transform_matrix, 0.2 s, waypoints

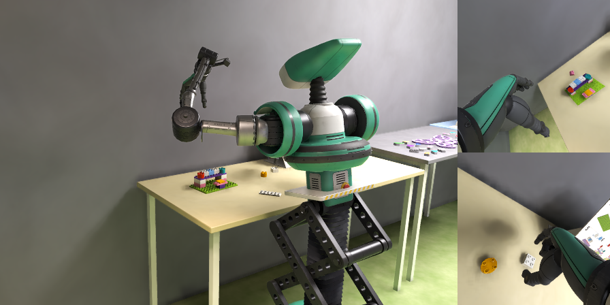R 626 -271 817, 0 0 -100, 98 -22 0, 44, tips 15 7 121, 15 87 121, 6 43 74, -10 40 66, -22 39 59. L 488 262 1165, 0 0 -100, -100 0 0, 96, tips 15 12 123, 21 -106 124, 4 -106 125, -13 -107 122, -28 -104 102. Base. Camera -1095 1210 1428, 79 -56 -25, -57 -82 2
right matrix: 0.222 0.975 0.004 0.626 0.975 -0.222 -0.001 -0.271 0.000 0.004 -1.000 0.817; gripper: 0.044; thumb: 0.015 0.007 0.121; index: 0.015 0.087 0.121; middle: 0.006 0.043 0.074; ring: -0.010 0.040 0.066; little: -0.022 0.039 0.059
left matrix: -0.002 -1.000 -0.002 0.488 -1.000 0.002 0.003 0.262 -0.003 0.002 -1.000 1.165; gripper: 0.096; thumb: 0.015 0.012 0.123; index: 0.021 -0.106 0.124; middle: 0.004 -0.106 0.125; ring: -0.013 -0.107 0.122; little: -0.028 -0.104 0.102
base: 0.000 0.000 0.000

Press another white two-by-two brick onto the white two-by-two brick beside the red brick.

right matrix: 0.244 0.970 0.004 0.626 0.970 -0.244 -0.001 -0.293 0.000 0.004 -1.000 0.803; thumb: 0.016 0.007 0.121; little: -0.021 0.039 0.060
left matrix: -0.002 -1.000 -0.002 0.488 -1.000 0.002 0.003 0.263 -0.003 0.002 -1.000 1.164
